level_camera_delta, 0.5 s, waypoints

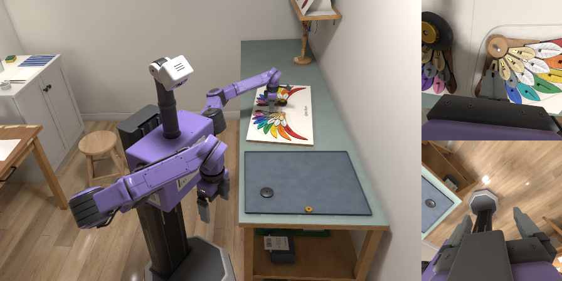R -35 741 674, 0 100 0, -56 0 -83, 94. L 284 994 1621, 0 100 0, -17 0 -98, 5. Base. Camera 1893, -4 59 81, 100 6 0

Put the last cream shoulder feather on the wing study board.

R500500500 L500508500499501500496 B500500500
